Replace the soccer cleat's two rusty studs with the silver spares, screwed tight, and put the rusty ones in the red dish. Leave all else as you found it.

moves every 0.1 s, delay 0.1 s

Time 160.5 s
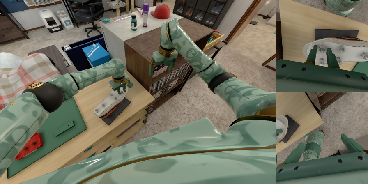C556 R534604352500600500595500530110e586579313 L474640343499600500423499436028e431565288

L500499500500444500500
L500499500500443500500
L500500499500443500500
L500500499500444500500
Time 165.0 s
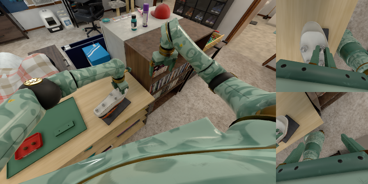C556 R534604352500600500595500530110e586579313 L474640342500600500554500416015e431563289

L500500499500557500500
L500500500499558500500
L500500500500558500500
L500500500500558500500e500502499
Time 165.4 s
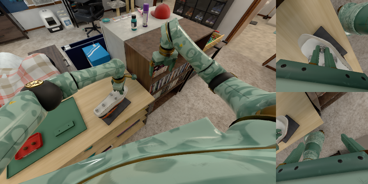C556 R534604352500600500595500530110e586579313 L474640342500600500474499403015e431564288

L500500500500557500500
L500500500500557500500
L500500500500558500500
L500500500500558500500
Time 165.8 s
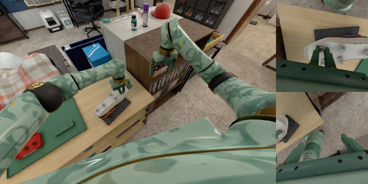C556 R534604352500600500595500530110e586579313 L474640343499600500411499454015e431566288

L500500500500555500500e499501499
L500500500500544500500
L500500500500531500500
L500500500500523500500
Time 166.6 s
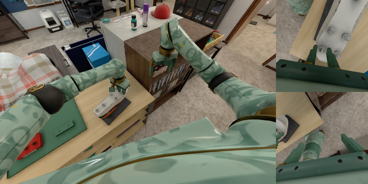C556 R534604352500600500595500530110e586579313 L474640343499600500415499552028e431567287

hold
hold
L500500500500477500500
L500500500500455500500
L500499499500444500500
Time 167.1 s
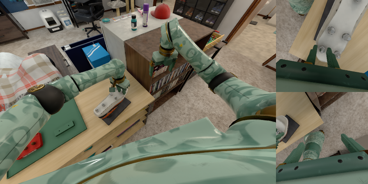C556 R534604352500600500595500530110e586579313 L474640343499600500409499542028e431567287

L500499499500444500500e499494502
L500500499500444500500
L500499500500444500500
L501500499500444500500
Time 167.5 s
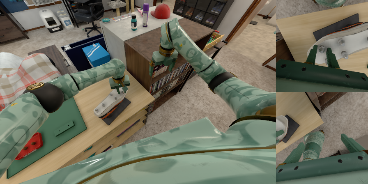C556 R534604352500600500595500530110e586579313 L474640343500600500407500464028e431566288

L500499499500444501500
L500499499500443501500
L500499500500444500500e500494502
L500500500500444500500
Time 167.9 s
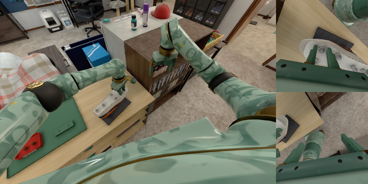C556 R534604352500600500595500530110e586579313 L474640342499600500463499407028e431565288

L500500500500444500500
L500500499500444500500
L500499499500444500500
L500499499500444500500e500493502
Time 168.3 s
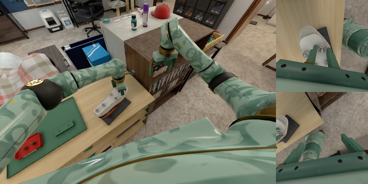C556 R534604352500600500595500530110e586579313 L474640343500600499533500406028e431563289

L500499500500444500500
L501499500500444500500
L500500499500444500500
L500499500500444500500
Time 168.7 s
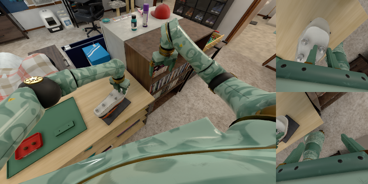C556 R534604352500600500595500530110e586579313 L474640343500600500595499469028e431561290

L500499500500444500500e501492503
L500499499500444500500
L500500499500444500500
L500500500500444500500
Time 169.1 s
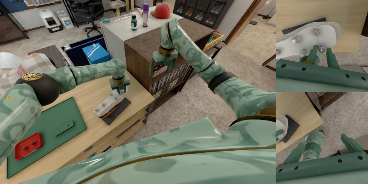C556 R534604352500600500595500530110e586579313 L474640343500600500588500548028e432558290

L500500500500444500500
L500499500500444500500e502491502
L500499499500448500500
L500499499500466500500
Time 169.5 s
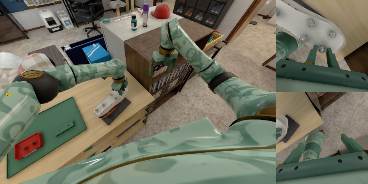C556 R534604352500600500595500530110e586579313 L474640343501600500526500597028e432556291

hold
hold
L500500500500500500472
hold
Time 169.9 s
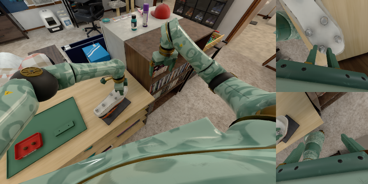C556 R534604352500600500595500530110e586579313 L474640343501600500496500600028e433554291

hold
L500499500
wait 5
L500498500
hold
hold
L500498500501524500500
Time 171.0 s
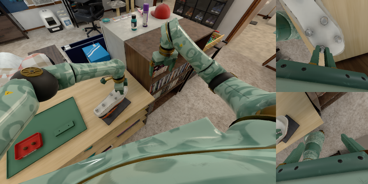C556 R534604352500600500595500530110e586579313 L474640342501600500496500600015e433554291

L500498500500547500500
L500498500500557500500
L500498500500557500500e499504499
L500498500500557500500
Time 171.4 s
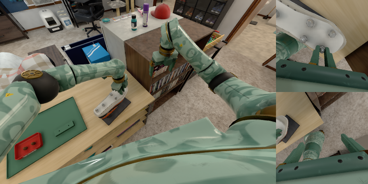C556 R534604352500600500595500530110e586579313 L474640342500600500547500588015e432557291

L500498500500558500500
L500498500500558500500
L500498500500558499500
L500498500500557499500e500503499
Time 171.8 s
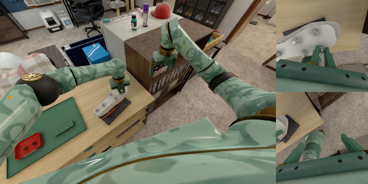C556 R534604352500600500595500530110e586579313 L474640342500600500597500524015e432559290

L500498500500558500500
L500498500500558500500
L501498500500558500500
L501498500500557500500
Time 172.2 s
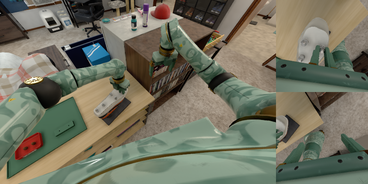C556 R534604352500600500595500530110e586579313 L474640342500600499582500443015e432562289

L501498500500557499500
L501498500500557499500e499501500
L501498500500558500500
L501498500500558500500
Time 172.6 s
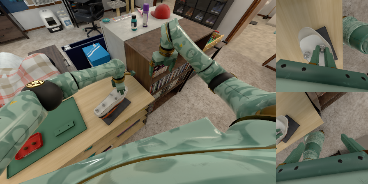C556 R534604352500600500595500530110e586579313 L474640343500600499514499401015e432564289

L501498500500557500500
L501498500500555500500
L500498500500550500500
L500498500500537500500
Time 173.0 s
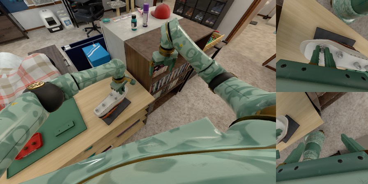C556 R534604352500600500595500530110e586579313 L474640343499600500437499422015e432565288

L500498500500523500513
L500498500500511500500
hold
hold
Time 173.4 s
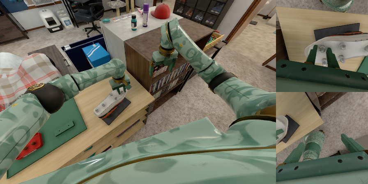C556 R534604352500600500595500530110e586579313 L474640343499600500412499452028e431566288

hold
L500500499
Le500497501
hold
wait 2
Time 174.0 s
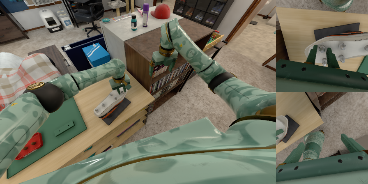C556 R534604352500600500595500530110e586579313 L474640343499600500412499452028e431566288

hold
L500500499
hold
L500500499
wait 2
L500500499500477500500
L500500499500454500500
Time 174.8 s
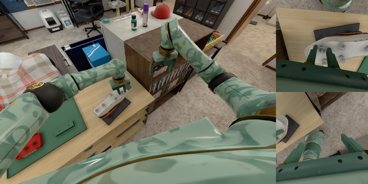C556 R534604352500600500595500530110e586579313 L474640342499600500412499452028e431566288

L500499500500443500500
L500499500500442500500e500494502
L500499500500442500500
L500499500500442500500
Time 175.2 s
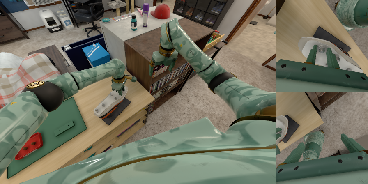C556 R534604352500600500595500530110e586579313 L474640342499600500477499403028e431565288

L500500499500442500500
L500500499500443500500
L500499499500443500500e499493502
L500499500500442500500
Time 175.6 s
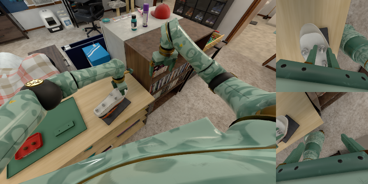C556 R534604352500600500595500530110e586579313 L474640342500600499548499412028e431563289

L500499500500442500500
L500500499500442500500
L500500499500443500500
L500500500500443500500e501493502
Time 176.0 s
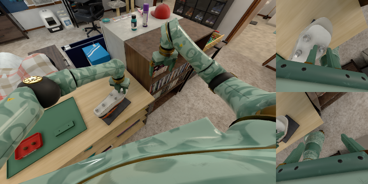C556 R534604352500600500595500530110e586579313 L474640342500600500599500488028e431561289

L500499500500442500500
L500499500500442500500
L500499499500442500500
L500499499500443500500
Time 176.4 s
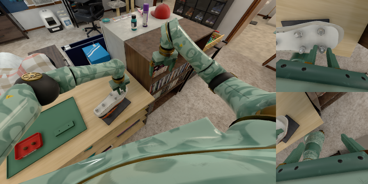C556 R534604352500600500595500530110e586579313 L474640343500600500582500558028e431558290

L500500499500443500500e502491503
L500500500500446500500
L500499500500466500500
L500499500500487500500
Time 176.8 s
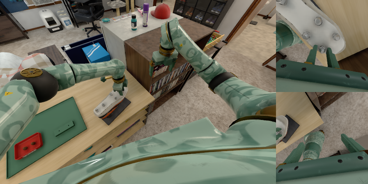C556 R534604352500600500595500530110e586579313 L474640342500600500507500600028e432555291

hold
L499500499500500500472
hold
L500499500
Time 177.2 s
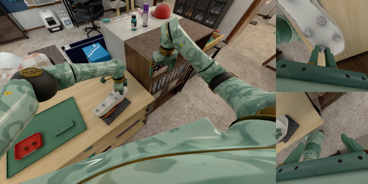C556 R534604352500600500595500530110e586579313 L474640342501600500502500600016e432555291

hold
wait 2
L500499499500523500500
L500499499500545500500
L500499499500555500500
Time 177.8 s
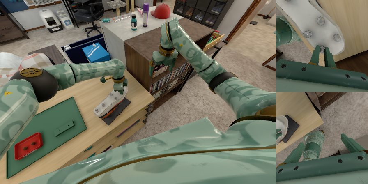C556 R534604352500600500595500530110e586579313 L474640342500600500514500599015e432555291

L500499499500555500500
L500499499500556500500e500504499
L500499499500556500500
L500499499500555500500
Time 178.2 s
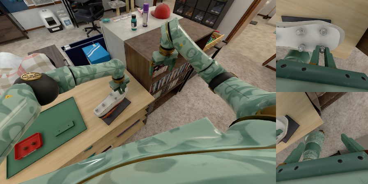C556 R534604352500600500595500530110e586579313 L474640342501600500581499559015e431558290

L500499499500555500500
L500499499500556500500
L500499499500556500500
L500499499500555500500e500502499
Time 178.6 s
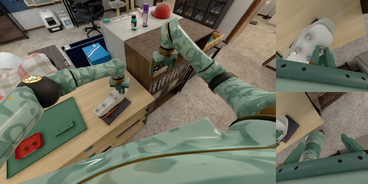C556 R534604352500600500595500530110e586579312 L474640342500600500598499482015e431561289

L500499499500555500500
L500499499500556500500
L500499499500556500500
L500499499500556500500
